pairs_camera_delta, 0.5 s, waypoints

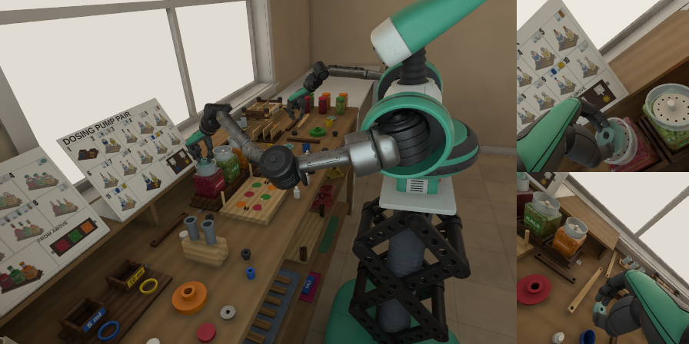R 171 -245 1357, 10 86 49, -91 -12 40, 16, tips 14 31 125, 23 62 125, 7 63 125, -10 40 66, -21 39 60. L -202 -51 1136, 11 85 52, 91 12 -40, 23, tips 15 -27 124, 24 -66 125, 6 -65 125, -10 -43 56, -22 -42 51. Base. Camera 670, -10 -87 -48

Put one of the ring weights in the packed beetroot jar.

R: position x=+0 y=+0 z=+0 grip=+1 thumb thumb_x=+0 thumb_y=+0 thumb_z=+0 ring ring_x=+0 ring_y=+0 ring_z=+0 little little_x=+0 little_y=+0 little_z=+0 | L: position x=+2 y=+12 z=+8 rotation rx=+0.0 ry=-0.1 rz=+0.1 grip=-15 thumb thumb_x=-1 thumb_y=-11 thumb_z=-3 index index_x=-1 index_y=+7 index_z=-2 middle middle_x=+0 middle_y=+5 middle_z=-2 ring ring_x=+0 ring_y=+1 ring_z=+0 little little_x=+1 little_y=+1 little_z=+1 | base forward=+0 left=+0 turn_left=+0.0
